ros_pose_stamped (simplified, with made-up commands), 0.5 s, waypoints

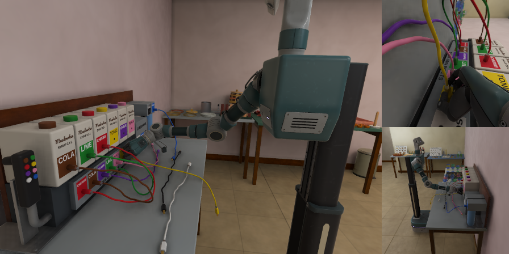R 694 -275 878, 79 6 -61, -3 100 5, 2, tips 21 36 103, 18 60 108, 6 45 62, -10 43 56, -22 42 50. Base. Camera 261 660 1290, 10 -97 -23, -99 -11 3
pose: {position: {x: 0.6942, y: -0.2747, z: 0.8776}, orientation: {x: -0.003, y: 0.897, z: 0.031, w: 0.441}}
gripper: {position: 0.0019}
thumb: {thumb_x: 0.0209, thumb_y: 0.0358, thumb_z: 0.1027}
index: {index_x: 0.0183, index_y: 0.0604, index_z: 0.1081}
middle: {middle_x: 0.0064, middle_y: 0.0451, middle_z: 0.0621}
ring: {ring_x: -0.0100, ring_y: 0.0432, ring_z: 0.0559}
little: {little_x: -0.0221, little_y: 0.0421, little_z: 0.0502}
base: {forward: 0.0000, left: 0.0000, turn_left: 0.000}

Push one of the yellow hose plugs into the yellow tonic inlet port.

pose: {position: {x: 0.7077, y: -0.2792, z: 0.8849}, orientation: {x: 0.003, y: 0.895, z: 0.027, w: 0.445}}
gripper: {position: 0.0000}
thumb: {thumb_x: 0.0197, thumb_y: 0.0517, thumb_z: 0.0957}
index: {index_x: 0.0224, index_y: 0.0406, index_z: 0.0956}
middle: {middle_x: 0.0064, middle_y: 0.0448, middle_z: 0.0628}
ring: {ring_x: -0.0101, ring_y: 0.0433, ring_z: 0.0560}
little: {little_x: -0.0215, little_y: 0.0413, little_z: 0.0501}
base: {forward: 0.0001, left: 0.0000, turn_left: 0.001}
